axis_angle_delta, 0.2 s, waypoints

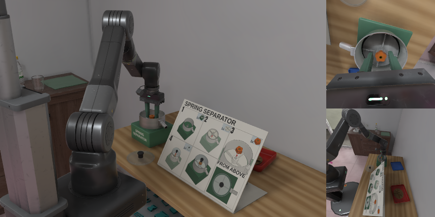R 631 230 124, 0 1 -100, -9 100 1, 39. Base. Camera -568 -758 777, 74 57 -37, 61 -79 0

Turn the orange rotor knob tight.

position: 0.0 0.0 0.0; rotation: 0.00 -0.01 1.00 51.9
base: 0.0 -0.1 -0.1
